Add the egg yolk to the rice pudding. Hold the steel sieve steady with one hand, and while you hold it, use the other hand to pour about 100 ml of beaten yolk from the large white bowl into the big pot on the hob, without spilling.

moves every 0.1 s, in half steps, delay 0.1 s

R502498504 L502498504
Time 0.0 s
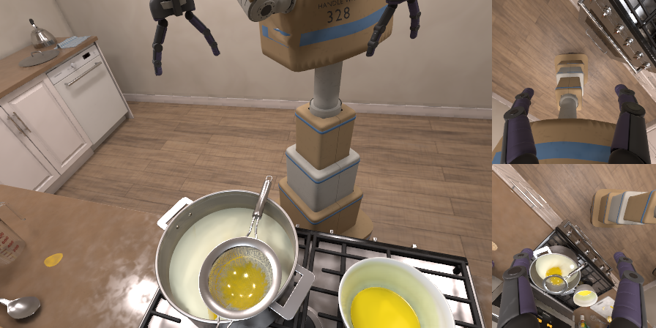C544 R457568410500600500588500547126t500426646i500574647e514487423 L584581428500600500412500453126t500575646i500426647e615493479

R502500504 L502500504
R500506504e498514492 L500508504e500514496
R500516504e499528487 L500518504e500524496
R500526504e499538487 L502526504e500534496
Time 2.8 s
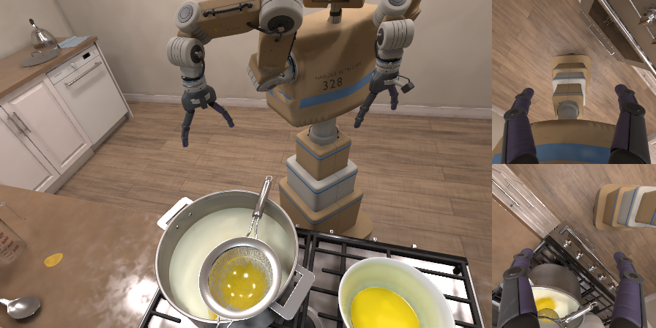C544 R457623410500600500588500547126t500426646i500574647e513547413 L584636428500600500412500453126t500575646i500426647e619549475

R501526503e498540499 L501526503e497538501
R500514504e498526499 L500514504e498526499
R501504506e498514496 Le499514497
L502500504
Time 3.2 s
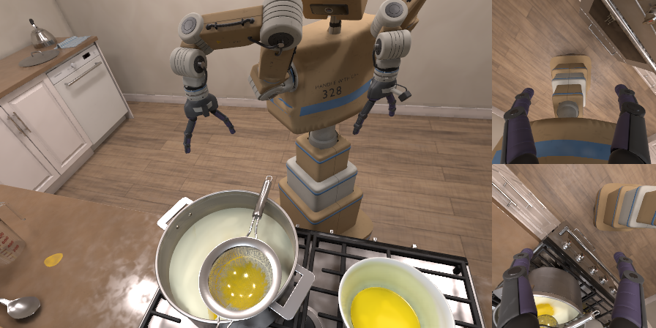C544 R457628410500600500588500547126t500426646i500574647e513555413 L583642428500600500412500453126t500575646i500426647e619557475

R501500503
R501500503
hold
Rt500503500i500497500 Lt500497500i500504500
R502496501500498500500t500512500i500488500 L499498502499498502500t500488500i500512500
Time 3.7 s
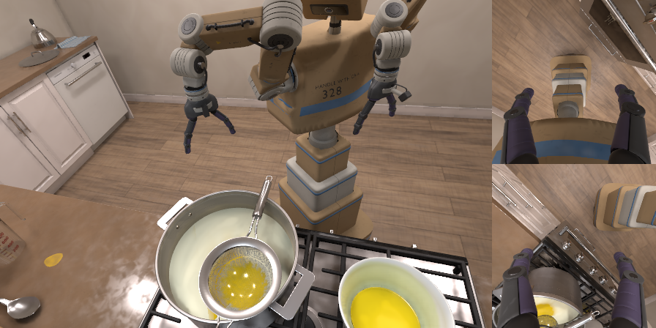C544 R457629410500600500588500547126t500426646i500574647e513555412 L584642428500600500412500453126t500575646i500426647e619557475

R506496499500494500500e503494507 L500498500500496504500t500488500i500512500
R508496495500488500500t500510499i500489499e507490514 L497496498502494508500t500490500i500511500
R511492490500482500500t500507499i500490499e507492514 L496494495502490511500t500493500i500511500
R514490485498476499500t500506500i500489500e509492515 L494492491502486515500t500495500i500511500
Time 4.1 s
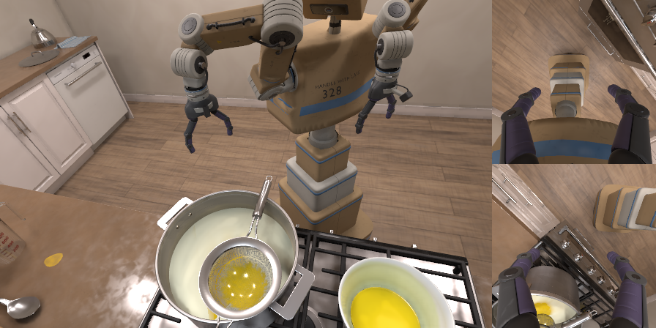C544 R458629409500600501586500551107t500438646i500561647e514554414 L583642427497600501413498450106t500562646i500439647e621557474

R517490480498470499500t500505500i500488500e510488518 L492492490504484519500t500495500i500511500
R518490479500466500500t500506500i500487500e509492515 L491490487505482522500t500494500i500511500
R518490479500466500500t500507500i500488500 L491492487505480522500t500493500i500511500
R520488477498464499500t500508500i500488500e505496510 L490492486505480522500t500492500i500511500
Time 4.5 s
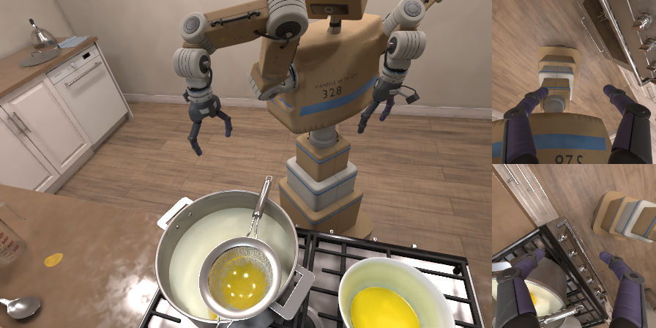C544 R461627405500600501573499568085t500445646i500547647e516552417 L581640424483599503421488440086t500555646i500452647e628560471

R518488479498464499500t500508500i500488500e502490515 L490490486505480522500t500492500i500505500
R518488479498466499500t500508500i500489500e501492513 L489490488505480522500t500492500i500505500
R518488479498466499500t500508500i500495500e501496506 L490492489504480524500t500492500
R521488478499464497500t500509500i500496500e499498502 L490492489504480524500t500492500i500503500
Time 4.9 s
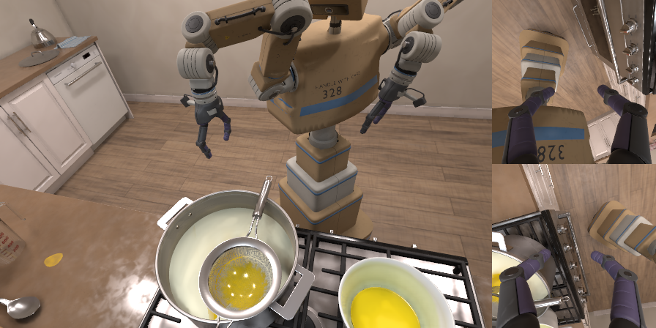C544 R465625399501600501552499585062t500455646i500533647e518551420 L578638421467594503433479428068t500545646i500461647e636565468

R521490478501464498500t500512500e498496506 L490492489505480522500t500500499i500506499
R518490479500466500500t500502500i500496499e497492512 L489490488505480522500t500492499i500517497
R518488479498466499500t500510498i500481495e496494509 L489490488503480521500t500497500i500503500
R518488479498466499500t500502500i500497500 L490492489504480524500i500496500
